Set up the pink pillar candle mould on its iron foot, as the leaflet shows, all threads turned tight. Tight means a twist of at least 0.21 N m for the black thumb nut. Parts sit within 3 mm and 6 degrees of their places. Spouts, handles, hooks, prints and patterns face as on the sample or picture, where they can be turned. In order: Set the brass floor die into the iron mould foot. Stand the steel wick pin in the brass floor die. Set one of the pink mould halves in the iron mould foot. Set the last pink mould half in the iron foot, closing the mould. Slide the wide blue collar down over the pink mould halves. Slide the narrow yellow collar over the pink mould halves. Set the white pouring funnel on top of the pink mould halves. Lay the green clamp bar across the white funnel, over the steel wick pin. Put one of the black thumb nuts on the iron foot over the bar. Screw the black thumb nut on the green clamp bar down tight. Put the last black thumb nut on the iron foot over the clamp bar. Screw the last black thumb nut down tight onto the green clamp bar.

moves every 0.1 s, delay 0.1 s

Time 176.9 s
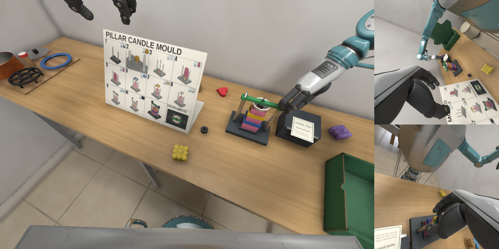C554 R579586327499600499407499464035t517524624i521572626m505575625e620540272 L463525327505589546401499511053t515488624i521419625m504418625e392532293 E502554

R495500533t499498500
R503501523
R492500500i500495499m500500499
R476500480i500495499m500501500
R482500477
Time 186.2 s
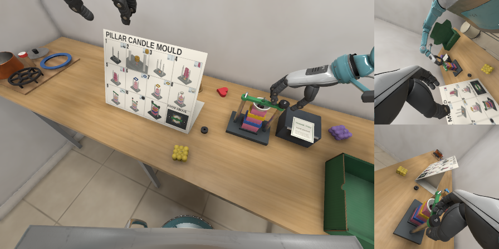C554 R574586330500600500418500558040t513519624i521573625m504574625e629538255 L463526327505589546401499511053t515488624i521419625m504418625e392532293 E502554

R501500502
hold
hold
hold
R501500502
R503500504500499500500
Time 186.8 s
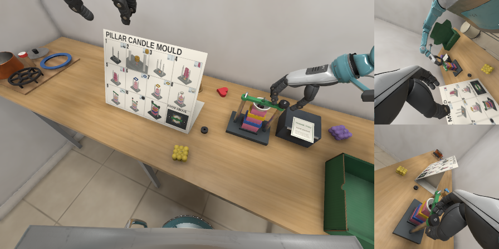C554 R574586331500600500418500558038t515520624i521573625m504574625e629538256 L463526327505589546401499511053t515488624i521419625m504418625e392532293 E502554

R502500503500495500500
R501500501500492500500
R500500500500493500500
hold
hold
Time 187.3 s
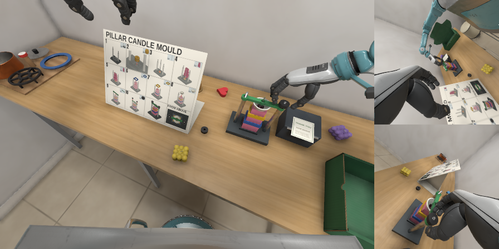C554 R575586332500600500413500550038t515520624i521573625m504574625e628538258 L463526327505589546401499511053t515488624i521419625m504418625e392532293 E502554

Rt500502500i500497500m500498500
Rt500504500i500495500m500495500
Ri500495500
Rt500504500i500494500m500495500
Rt500503500i500494500m500495500
Rt500503500i500494500m500495500
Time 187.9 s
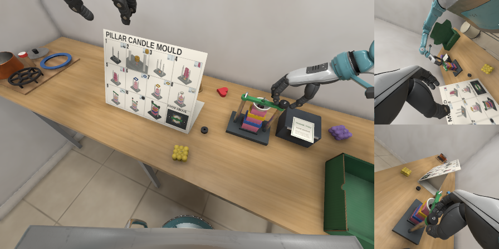C554 R575586332500600500413500550029t515524624i521567626m504569625e628538258 L463526327505589546401499511053t515488624i521419625m504418625e392532293 E502554

Rt500499500i500500499m500495500
Rm500495500
Rm500495500
Rm501500500
Rt501511498i499493498m500497498
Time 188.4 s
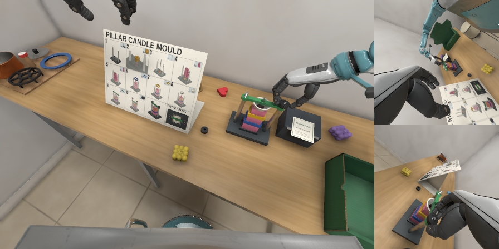C554 R575586332500600500413500550026t515524624i521567625m504562626e628538258 L463526327505589546401499511053t515488624i521419625m504418625e392532293 E502554

Rt502517496i499489497m500495497
R500500499500502500500
R500500499500511500500t502518495i499487497m501494498
R500500499500521500500t503521494i499485496m501493498
R499500499500526500500t504523493i499484495m501492497
R499500500500527500500t506526491i499483494m500490496
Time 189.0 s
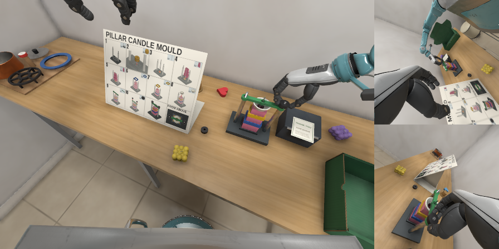C554 R575586331500600500422500562022t513527624i521565625m504562625e629538255 L463526327505589546401499511053t515488624i521419625m504418625e392532293 E502554

R500500500500527500500t508530489i499481493m500489495
R500500500500527500500t511533487i499480492m500488494
R499500499500526500500
R498500499500524500500t514532487m501489495e499496503
R498500499499522500500i498480492
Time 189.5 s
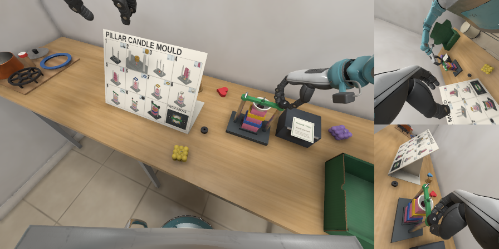C554 R574586331500600500459500591018t507529623i522563625m504561624e630538252 L463526327505589546401499511053t515488624i521419625m504418625e392532293 E502554

R498499500499520500500t518531488
R498500499500513500500
Rt521531487m500488495
Rt523531487
hold
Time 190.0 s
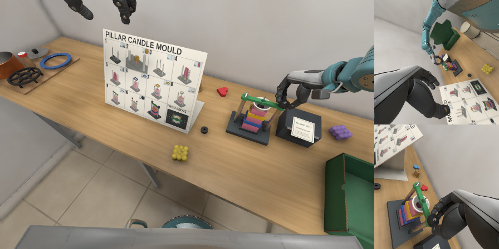C554 R574586331500600501484499599017t503530622i523561624m504562625e629536254 L463525327505589546401499511053t515488624i521419625m504418625e392532293 E502554

R498499499t525531487i497481492
Rt514516496i498490497m500494498
Rt499500500i500499500m501500500
Rt500499500i500501500m500501500
Rt501499500i500502500m500501500
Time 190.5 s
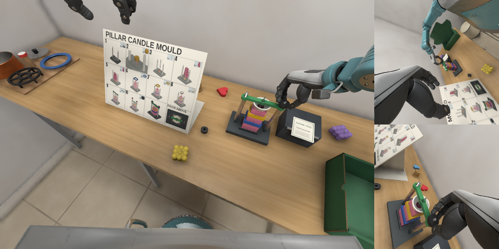C554 R574586331500600501484499599019t502529622i523562625m504563625e629536254 L463525327505589546401499511053t515488624i521419625m504418625e392532293 E502554

Rt502498500i500502500m500502500
Rt502498500i500503500
Rt507491501i499510500m500509499
Rt511491502m500510500
Rt511494502i498505501m500508500
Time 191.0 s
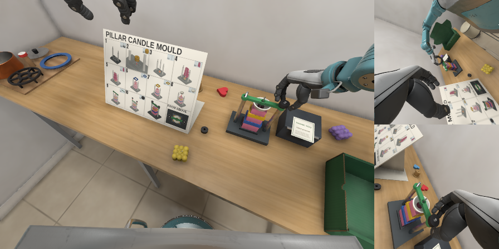C554 R574586331500600500484500599032t506522623i523570625m504569625e629536255 L463525327505589546401499511053t515488624i521419625m504418625e392532293 E502554

Rt506499501i499501500m500502500
R501501500i499500500
R502501500t501502500m500499500
hold
R501500500
